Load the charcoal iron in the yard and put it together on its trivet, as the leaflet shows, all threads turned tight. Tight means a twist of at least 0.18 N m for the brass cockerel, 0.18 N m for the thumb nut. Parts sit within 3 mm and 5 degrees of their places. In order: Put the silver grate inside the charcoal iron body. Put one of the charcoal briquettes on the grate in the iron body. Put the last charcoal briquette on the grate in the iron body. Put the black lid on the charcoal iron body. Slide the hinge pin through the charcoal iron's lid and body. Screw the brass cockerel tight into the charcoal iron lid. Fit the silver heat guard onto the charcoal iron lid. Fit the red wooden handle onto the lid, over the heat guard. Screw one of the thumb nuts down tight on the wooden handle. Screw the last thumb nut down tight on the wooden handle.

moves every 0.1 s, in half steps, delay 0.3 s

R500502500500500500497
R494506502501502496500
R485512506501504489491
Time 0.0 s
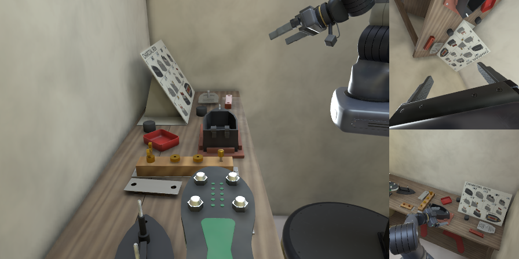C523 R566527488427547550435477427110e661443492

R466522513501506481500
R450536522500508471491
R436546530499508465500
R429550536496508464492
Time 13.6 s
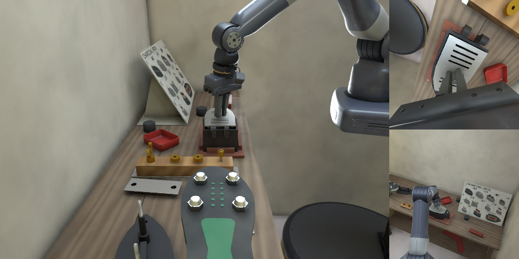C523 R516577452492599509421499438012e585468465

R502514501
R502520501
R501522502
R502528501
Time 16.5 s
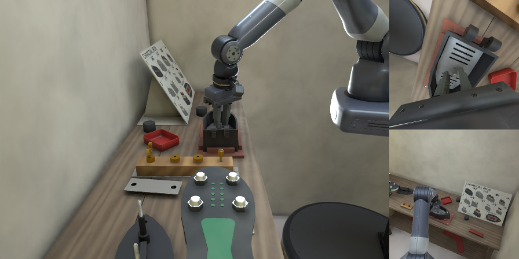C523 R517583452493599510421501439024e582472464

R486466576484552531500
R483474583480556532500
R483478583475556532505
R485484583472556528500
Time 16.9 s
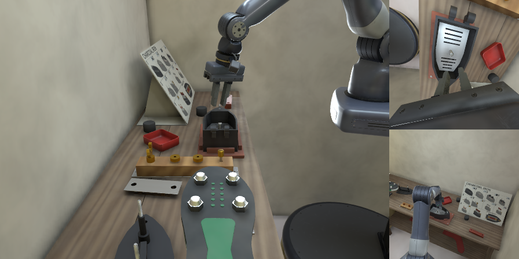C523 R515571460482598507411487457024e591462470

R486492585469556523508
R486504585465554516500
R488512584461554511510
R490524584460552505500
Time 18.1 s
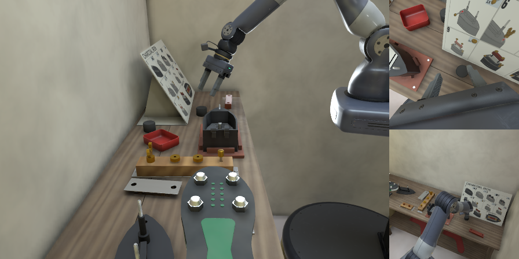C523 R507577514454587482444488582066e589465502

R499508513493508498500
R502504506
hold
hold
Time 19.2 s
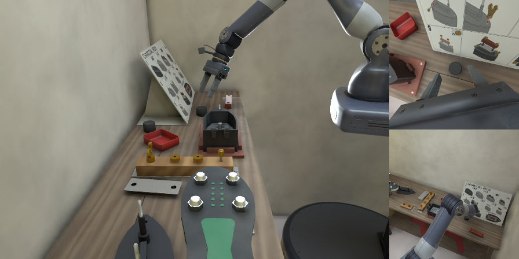C523 R506580520455586478456500590067e586470509

R498512499
R493526496
R490542494
R488550495500502500493
R488548495
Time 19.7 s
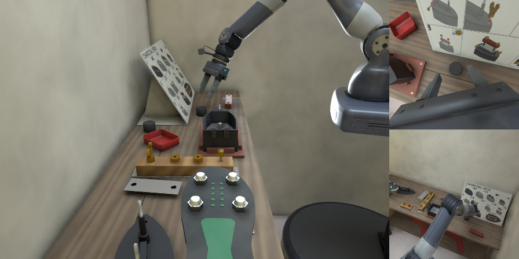C523 R506582520455586478456500590067e586470509

R492540494500500500493
R495528495
R498518499
R500508500
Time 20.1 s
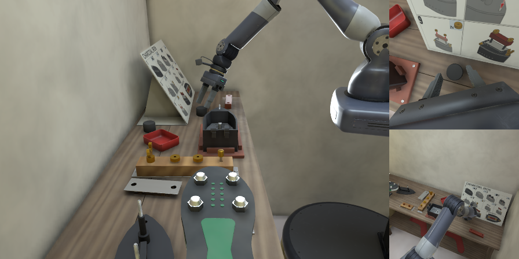C523 R503592518455587478456500590058e580477510

hold
hold
hold
R500502500500500500478
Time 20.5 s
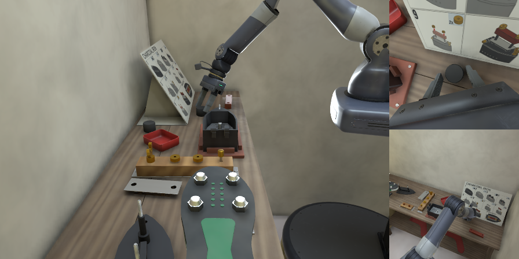C523 R502595518455587478456500590058e578479511

hold
hold
hold
hold
R502500499
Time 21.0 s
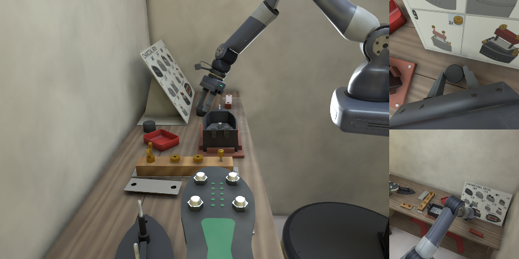C523 R502595518455587478456500590041e578480511

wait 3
R500490500
R502474499
R502452493502496499500
R503436481501492498500
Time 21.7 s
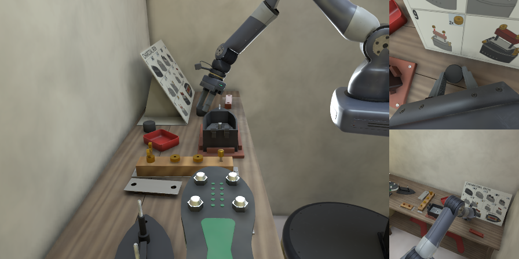C523 R502595518455587478456500590040e578479510

R508430454503482497500
R514438432503472497500
R515448417503468495500
R516456413503466495500
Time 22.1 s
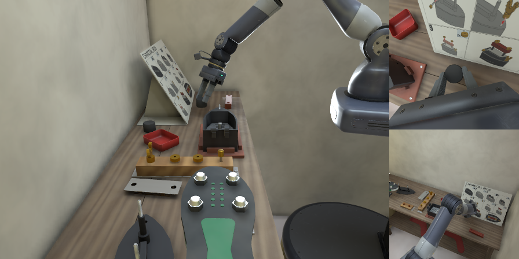C523 R503583515457587477452500588040e582473508

R517464410503464495500
R517470412501464498500
R515472411499464498500
R516476408499462498500
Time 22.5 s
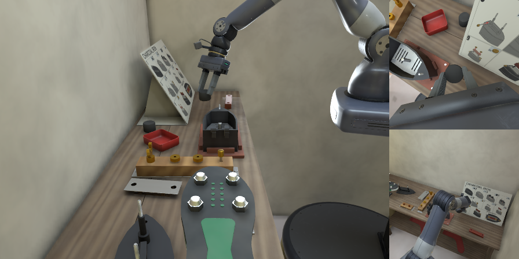C523 R506572496467589470432499573040e587465499

R516478408498462499500
R517480410496464499500
R516486413496464499500
R516490413496464501500
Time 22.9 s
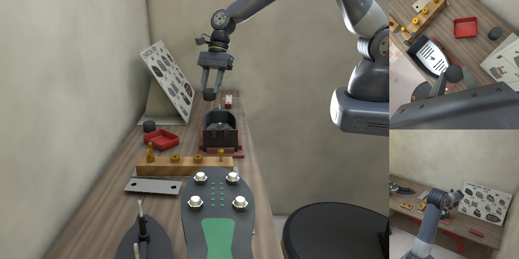C523 R509566476478590463414500551040e589463491

R517498417494468502500
R516504423492470502500
R513514434494472502500
R510520445494478502500
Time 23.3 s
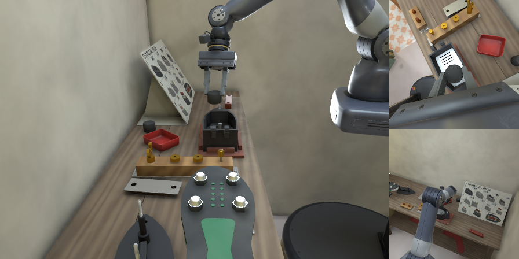C523 R513562457489589456404501527040e589462484

R507530465496486501500
R504532484
R503528495
R502518499
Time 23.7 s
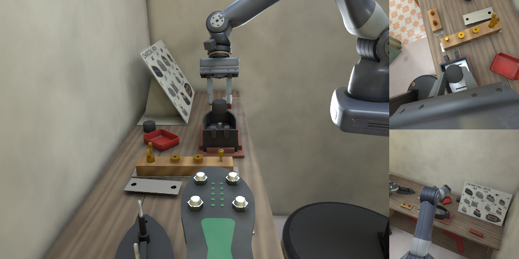C523 R515566443497587451400501508040e586465478

hold
hold
R501502502
hold
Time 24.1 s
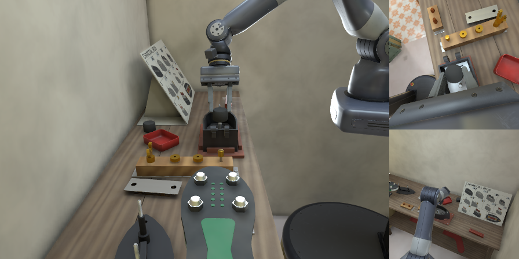C523 R515571442497587450400500507040e583468477

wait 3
R501508502
R501516502
R501526502
R500534500
R502538499
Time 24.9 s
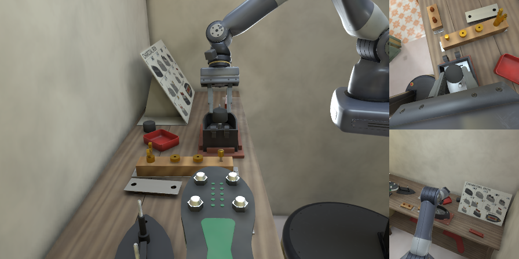C523 R515572442497587450400500507040e583468477

R502536499
R501534502501500502500
R501534502
R500524500
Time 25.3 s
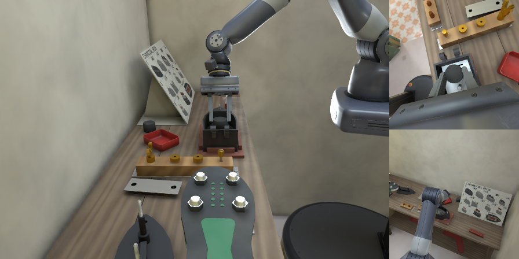C523 R515579442497587450400500507040e580471477

R502516499
hold
hold
hold
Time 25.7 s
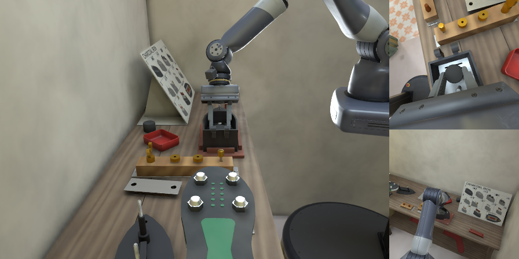C523 R515585442496587450400500507040e577475476

R501502502500500500510
R501502502500500500509
hold
hold
hold
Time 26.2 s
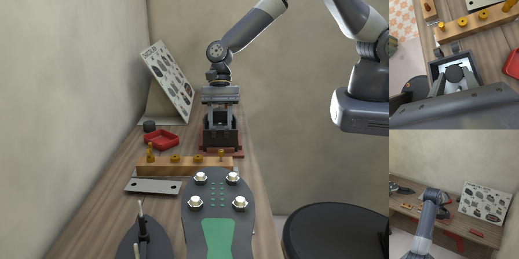C523 R515585442496587450400500507048e577475476

hold
R502490499
R500474500
R495454505506498500500
R489440511515496502506
R474454526536494505500
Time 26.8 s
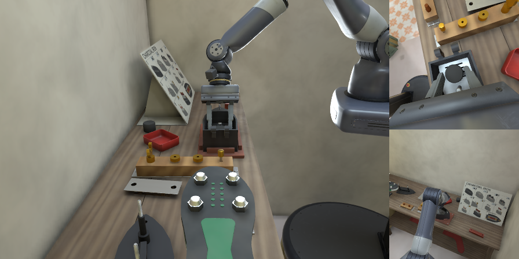C523 R515584442496587450400500507049e577475476

R458476543555490506508
R449490549564488505500
R450494551566490505504
R451494549563490503500
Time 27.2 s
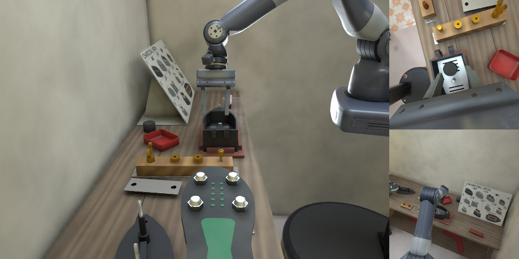C523 R511573447496595468400497503059e582470475

R454494546561490502500
R461494540552490502500
R469494531544492500504
R476496527535494499500
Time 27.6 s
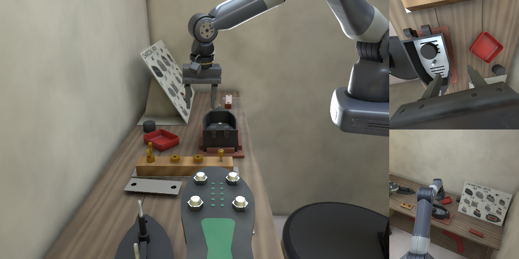C523 R500571457494599514400495493063e578475467

R481498520529496498500
R487498514519498501500
R494500508511498501500
hold
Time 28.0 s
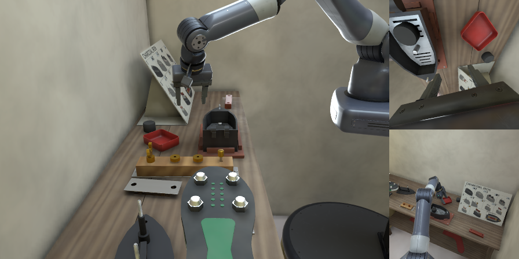C523 R494569464493590543401499487067e573484461

R501502502502500499500
hold
hold
hold
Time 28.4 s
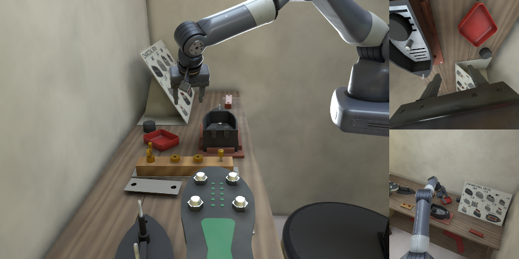C523 R492569465493587549401500486067e572487459

R503500503
R504500505 B500501501
R504502507 B501502502
R505502509 B502503502
R506500515 B502504502
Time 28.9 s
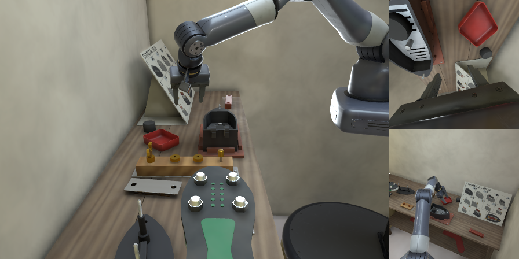C523 R492569466493587550401500486067e571488459

R507500517500502500500 B502505503
R509502518 B502506504
R510502522500502500500 B502507504
R510500524500502500500 B502507505
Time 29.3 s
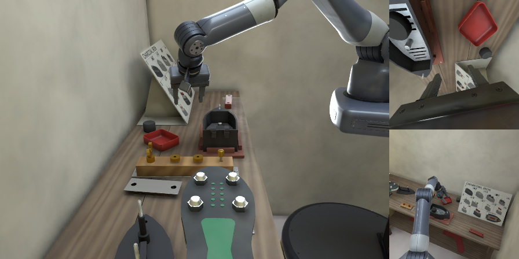C523 R492569466493587549401500485067e571486459

R511500526500502500500 B503508506
R514502530500502500500 B504509506
R514502532500502500500 B504510506
R514500534500504500500 B504510507
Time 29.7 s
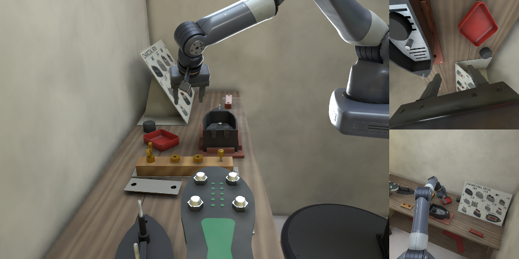C523 R492569465493587550401500485067e570484457

R516500533 B504511507
R517502537500504500500 B504512507
R517500539 B504512508
R517500541500502500500 B505512509
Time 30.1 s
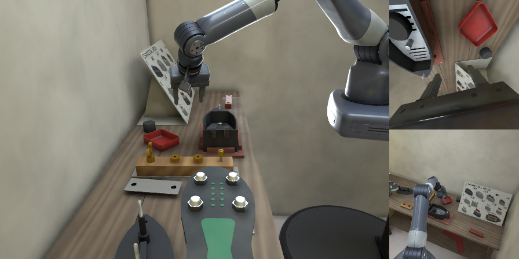C523 R492569465493587550401500486067e569480456

R519500543500504500500 B505513509
R520502545500504500500 B505514509
R519502545500504500500 B505514509
R519500547500504500500 B506515510
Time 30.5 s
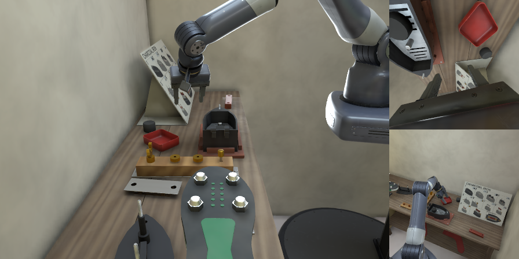C523 R492569466493587550401500485067e568477453

R521502547500504500500 B506515510
R521500547500504500500 B506515510
R523500549500504500500 B506515510
R522502549500504500500 B506516510
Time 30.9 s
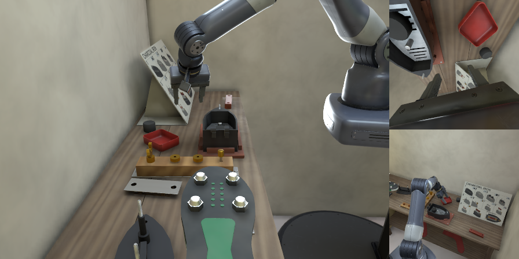C523 R492569465493587549401500485067e566473451

R522500551500504500500 B506516511
R522502551500504500500 B506516511
R521502552500504500500 B506516511
R523502552500504500500 B506516511
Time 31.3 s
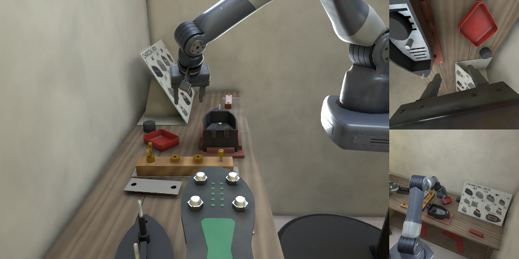C523 R492569466493587549401500485067e564469448

R522500550500504500500 B506516510
R522500552500506500500 B506516510
R521502550 B506516511
R523500550500504500500 B506516511
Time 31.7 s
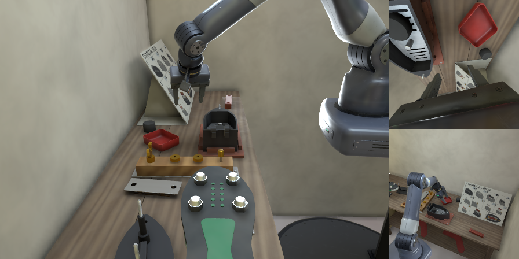C523 R492569465492587549401500485067e563467444

R522500548500504500500 B506516510
R520502547500504500500 B506515510
R520502549500504500500 B506515510
R519502545502504500500 B505514510
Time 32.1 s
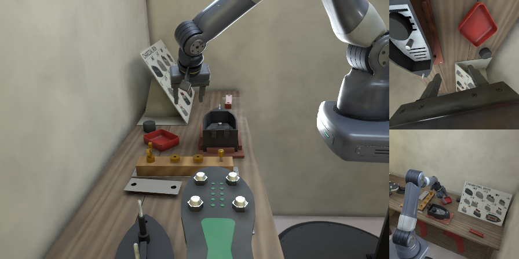C523 R492569465492587549401500485067e561464441

R520500543502504500500 B505514509
R520500543500504500500 B505513509
R518502541 B505513509
R515502539500504500500 B505513508
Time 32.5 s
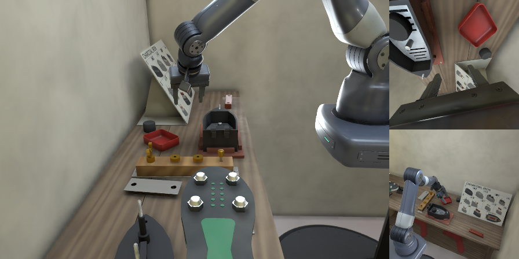C523 R492569465492586550401500485067e559462437

R515502538 B505512508
R515502536500502500500 B504511508
R517500536500502500500 B504511507
R514500532500504500500 B504511506
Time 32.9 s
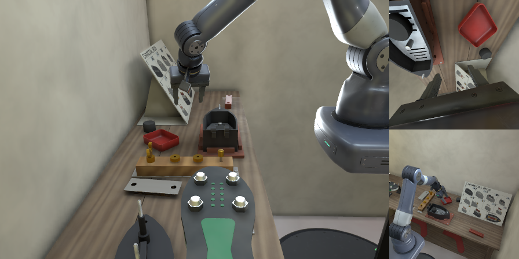C523 R492569465492587549401500485067e558461434

R512502530 B504510506
R512502526500502500500 B503508506
R512502526500502500500 B503507505
R510502522500502500500 B503507505
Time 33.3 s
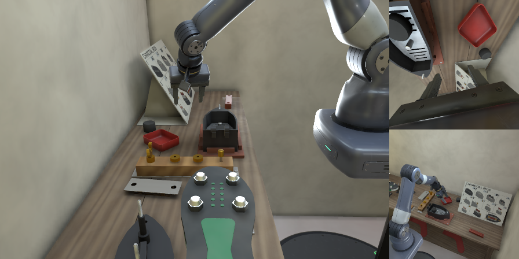C523 R492569465492587549401500485067e557460431

R508502520 B502506504
R508500516500502500500 B502506504
R508500514 B502505503
R506502510 B502504503
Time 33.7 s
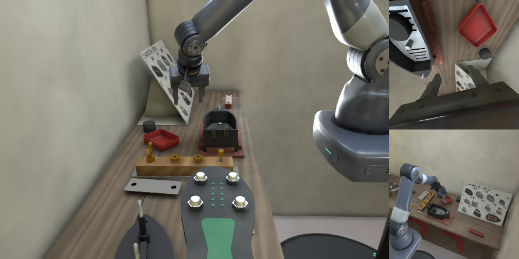C523 R492569465492587549401500485067e556459430

R504502510 B501502502
R502502506 B500502501
R502502504
hold
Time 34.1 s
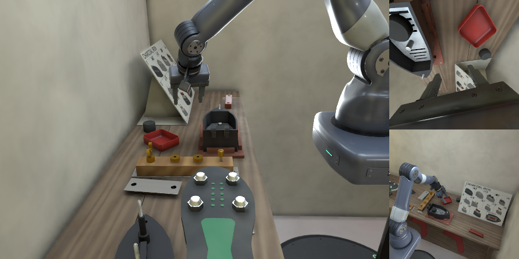C523 R492569465492587549401500485067e556459428

hold
hold
R492504504498500504500
R478508507494498508500
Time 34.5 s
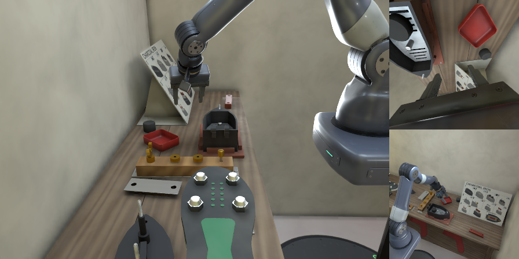C523 R492569465492587549401500485067e556459428

R460514511488496516500
R442520516483494520500
R423524524483494522500
R411528529485494518500
R413528532496498504500
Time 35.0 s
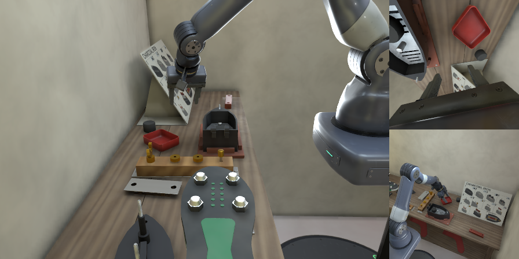C523 R489570466488588546401495484067e555460430

R423526534508504490500
R439522528514506484500
R453516523517506482500
R467510517514504486500
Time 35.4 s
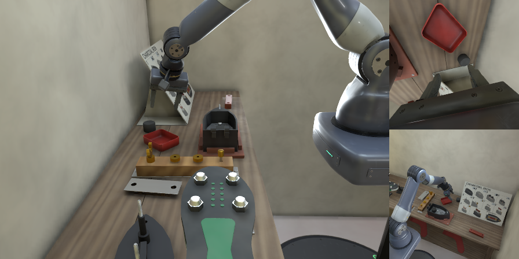C523 R469576472476590536403482481067e546469436

R476510513510504488500
R484506510506502492500
R490504506504500496500
hold
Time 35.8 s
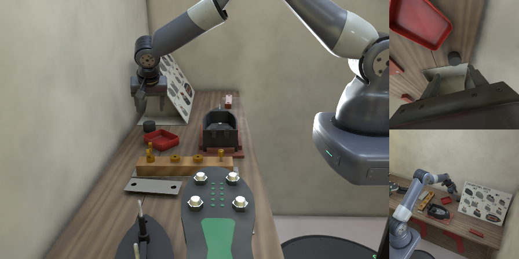C523 R458579478489588546401496484067e535483436

R500502500
hold
hold
R502512502
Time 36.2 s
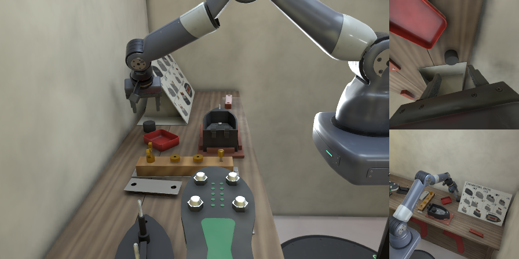C523 R456580479493587549401500485067e532487436

R502526506500500500497
R502542512
R502552514500502500494
R502550512
R502542510
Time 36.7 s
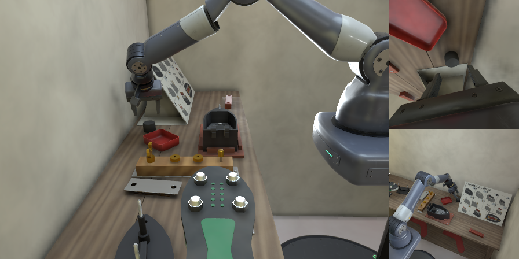C523 R456583480493587549401500485066e531489436

R502528508
R500516506
R500508502
R502504500500498500497
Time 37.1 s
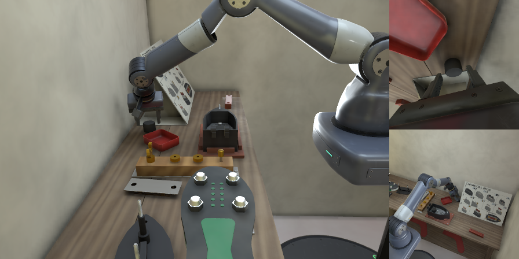C523 R456593482493587549401500486060e528495438

hold
hold
R500502500
hold
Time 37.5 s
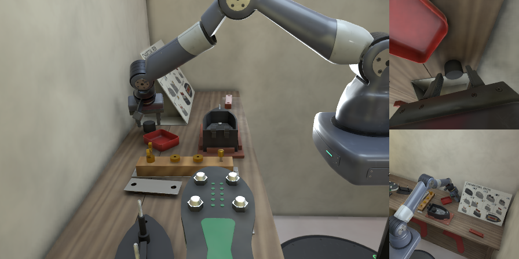C523 R456595483493587549401500485057e528496439

hold
hold
R502500500500500500479
hold
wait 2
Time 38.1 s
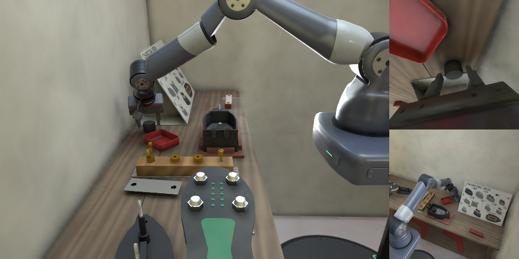C523 R456595483493587549401500485057e528496439

hold
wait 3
R500490500
R502472500
R510448496500502500500
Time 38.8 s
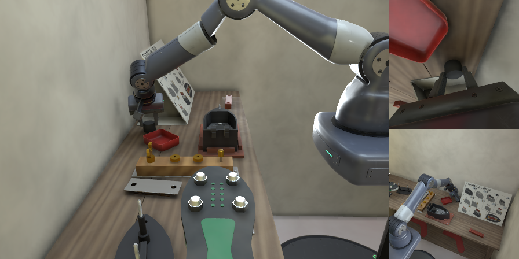C523 R456595483493587549401500485040e528496439

R524432493500504500500
R548432483500506500500
R573442476500508500500
R587448472500508500500
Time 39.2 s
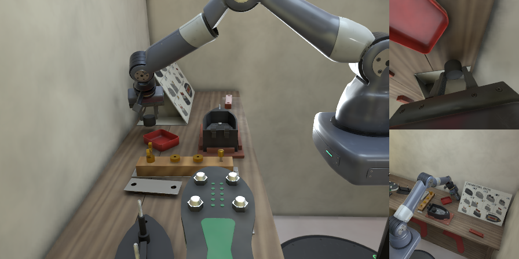C523 R457586482493587549401500486040e530492438

R593452473500508500500
R593458471500510500500
R595464469500510500500
R599472467498510498500
